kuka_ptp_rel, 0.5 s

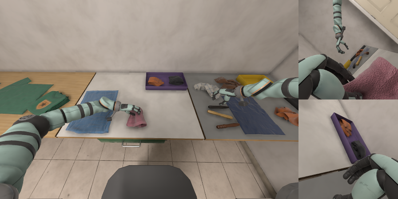R joints 109 81 -145 92 -2 19 95, 498 -415 977, 3 1 -100, 86 51 3, 32, tips 13 17 104, 17 61 105, 3 62 105. L joints 53 48 -73 78 -33 51 59, 460 76 897, 1 -59 -81, -2 81 -59, 18, tips 13 -21 105, 18 -52 105, 3 -51 106. Torso joints 310. Base. Head 0 45. Camera 106 -1 1437, 66 0 -75, 0 -100 0

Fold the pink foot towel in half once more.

R: GRIP(31.9)
L: PTP_REL {A1 0.21, A2 -3.92, A3 -0.57, A4 -2.26, A5 -0.16, A6 -1.99, A7 0.42}
L: GRIP(2.8)
